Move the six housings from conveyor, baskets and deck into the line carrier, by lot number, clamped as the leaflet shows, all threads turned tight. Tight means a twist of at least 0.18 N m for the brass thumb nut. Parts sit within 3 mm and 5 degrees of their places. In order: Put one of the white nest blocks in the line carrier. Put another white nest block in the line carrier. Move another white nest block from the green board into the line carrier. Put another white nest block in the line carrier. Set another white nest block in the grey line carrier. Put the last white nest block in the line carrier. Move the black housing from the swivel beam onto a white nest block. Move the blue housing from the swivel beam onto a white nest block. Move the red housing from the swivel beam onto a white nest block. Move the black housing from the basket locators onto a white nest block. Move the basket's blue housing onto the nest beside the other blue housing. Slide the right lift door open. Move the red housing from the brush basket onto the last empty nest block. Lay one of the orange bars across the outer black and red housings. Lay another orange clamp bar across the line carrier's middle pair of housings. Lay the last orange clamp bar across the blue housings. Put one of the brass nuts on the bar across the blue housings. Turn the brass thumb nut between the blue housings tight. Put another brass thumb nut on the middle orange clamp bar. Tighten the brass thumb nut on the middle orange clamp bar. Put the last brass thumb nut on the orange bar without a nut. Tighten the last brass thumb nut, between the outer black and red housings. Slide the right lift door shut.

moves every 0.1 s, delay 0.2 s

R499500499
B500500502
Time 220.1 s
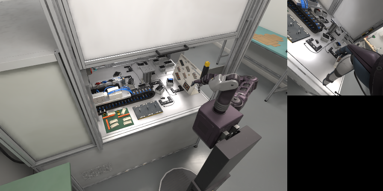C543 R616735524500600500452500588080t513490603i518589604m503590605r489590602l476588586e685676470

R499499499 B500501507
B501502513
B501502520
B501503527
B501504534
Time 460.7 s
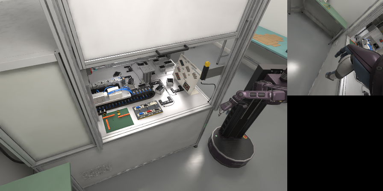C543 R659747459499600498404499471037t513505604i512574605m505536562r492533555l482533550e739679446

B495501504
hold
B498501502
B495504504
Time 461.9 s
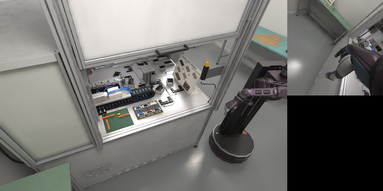C543 R673747463500600499407499464037t513505604i512574605m505536562r492533555l482533550e753679455

B465524527
B462526529
B459528531
B458529532
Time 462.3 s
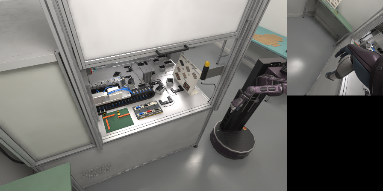C543 R689747470500600499410499457037t513505604i512574605m505536562r492533555l482533550e772679470

B454531535
B452532536
R501499502 B449534538
B448535539
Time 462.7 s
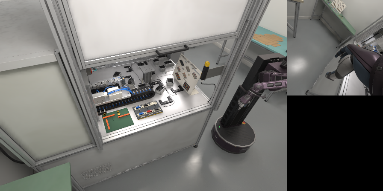C543 R707747478500600499414499449037t513505604i512574605m505536562r492533555l482533550e787679484

B447536540
B444538542
B442538543
B440539545
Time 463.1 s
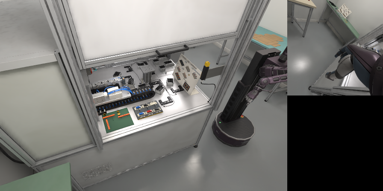C543 R729747491500600499421499439037t513505604i512574605m505536562r492533555l482533550e808679507

B439540546
B440540545
B439540545
B438541546
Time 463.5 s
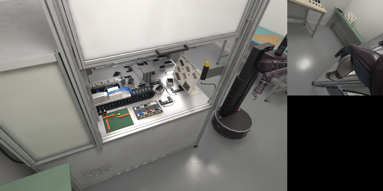C543 R754747513500600498431499428037t513505604i512574605m505536562r492533555l482533550e832679544

B437542547
B439541546
B437542548
B437541547
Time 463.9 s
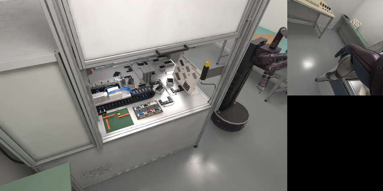C543 R775747536500600499442499419037t513505604i512574605m505536562r492533555l482533550e848679577

B438540546
B440540545
B441539545
B441539544
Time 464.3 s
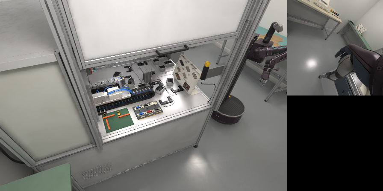C543 R790747558500600498453499412037t513505604i512574605m505536562r492533555l482533550e856679604

B442539543
B445537541
B446536541
B447535541
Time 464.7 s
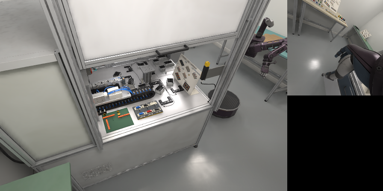C543 R803747584501600499465499406037t513505604i512574605m505536562r492533555l482533550e862679638

B449534539
B451533537
B454532534
B456530533
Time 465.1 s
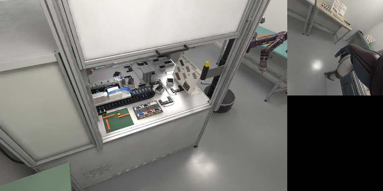C543 R813747612501600499478499402037t513505604i512574605m505536562r492533555l482533550e864679677

B459528531
B462526528
B464524527
B468522525
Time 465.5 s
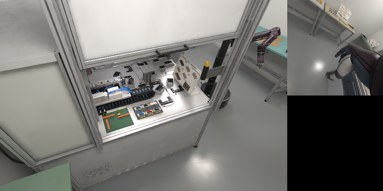C543 R817747633501600499488499401037t513505604i512574605m505536562r492533555l482533550e862679702

B471520522
B474519520
B477516517
B480514515
